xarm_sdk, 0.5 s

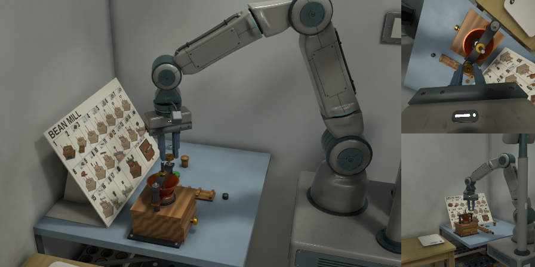R 503 137 192, 0 0 -100, 79 61 0, 24. Camera 169 1090 767, 23 -86 -46, -97 -26 1
arm.set_servo_cartesian([502.9, 137.1, 191.7, -180.0, 0.0, 127.4])
arm.set_gripper_position(184)

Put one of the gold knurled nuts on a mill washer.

arm.set_servo_cartesian([503.0, 137.6, 182.3, -180.0, 0.0, 127.4])
arm.set_gripper_position(0)
